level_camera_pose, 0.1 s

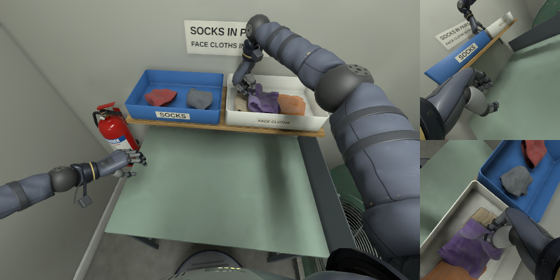R 159 415 562, 54 84 -5, -84 54 9, 2, tips 19 36 125, 21 55 127, 5 51 126, -13 48 122, -28 49 109. L -273 577 320, 37 88 29, -69 47 -56, 40, tips 15 -19 124, 21 -74 126, 4 -74 125, -12 -75 121, -28 -77 109. Base. Head -6 52. Camera 1619, 0 78 62, 100 0 0
R540604391554584495416554509002t500500500i500500500m500500500r500500500l500500500 L432644330537588529431547444040t500500500i500500500m500500500r500500500l500500500 B500500500 E500500

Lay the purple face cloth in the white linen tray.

R540604391549587495414549509000t501536482i498477490m500491495r500501500 E499500
